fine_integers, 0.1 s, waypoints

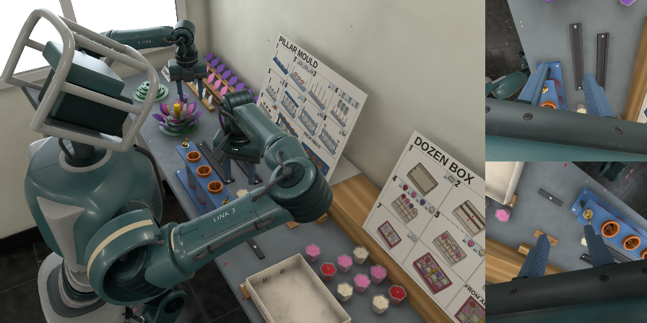R 350 -28 251, 0 1 -100, -71 71 0, 48. L 400 387 231, 0 0 -100, 94 -34 0, 49. Base. Camera -9 -725 992, 35 66 -66, 88 -48 -1
35005,-2798,25134,-12026,28990,92,4830,40024,38731,23140,25730,17966,13,4871,0,0,0

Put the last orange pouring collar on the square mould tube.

35159,-3556,25034,-12096,29046,36,4830,39929,38683,23188,25734,17970,16,4870,-38,79,0
